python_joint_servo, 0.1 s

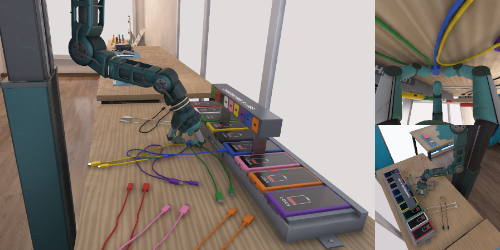R joints 33 -14 96 8 -48 -146, 347 -73 8, 26 42 -87, -51 83 24, 27, tips 0 -22 136, 19 11 137, -19 11 136. Torso joints 825. Base. Camera 61 -925 412, 29 89 -36, 95 -30 4
arm.servo_j([0.571, -0.246, 1.672, 0.139, -0.839, -2.540])
arm.gripper.move(0.027)
arm.move_thumb(0.000, -0.022, 0.136)
arm.move_index(0.019, 0.011, 0.137)
arm.move_middle(-0.019, 0.011, 0.136)
torso.move(0.825)
base.move(0.000, 0.000, 0.000)

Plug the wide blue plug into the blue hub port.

arm.servo_j([0.568, -0.247, 1.672, 0.133, -0.839, -2.534])
arm.gripper.move(0.028)
arm.move_thumb(0.000, -0.022, 0.137)
arm.move_index(0.020, 0.011, 0.137)
